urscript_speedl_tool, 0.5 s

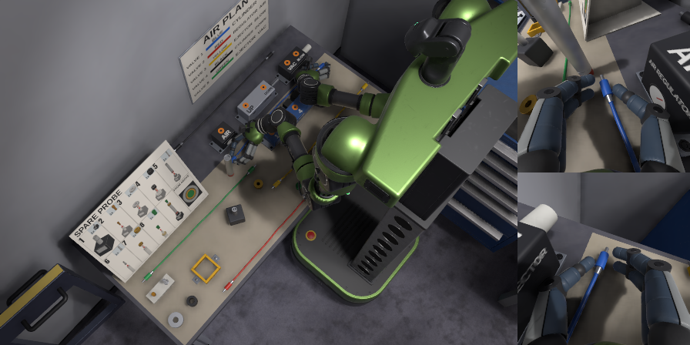R 199 1843 1131, 52 50 70, 85 -31 -42, 25, tips 0 -22 145, 12 21 146, -12 21 147. L -129 1842 754, -61 50 -62, -54 31 78, 25, tips 0 21 145, 12 -21 147, -12 -21 147. Base. Camera 1862, -2 94 35, 100 2 0

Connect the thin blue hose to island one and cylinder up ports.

speedl(in_tool([0.000, -0.001, 0.000, 0.00, 0.00, -0.01]), a=5) # right
rq_move(222) # right
set_thumb([0.000, 0.011, -0.001]) # right
set_index([0.000, -0.008, 0.000]) # right
set_middle([0.000, -0.010, 0.000]) # right
speedl(in_tool([0.000, 0.000, 0.000, 0.00, 0.00, 0.00]), a=5) # left
rq_move(223) # left
set_thumb([0.000, -0.013, 0.000]) # left
set_index([0.000, 0.010, 0.000]) # left
set_middle([0.000, 0.011, 0.000]) # left
set_base([0.000, 0.000, 0.000])
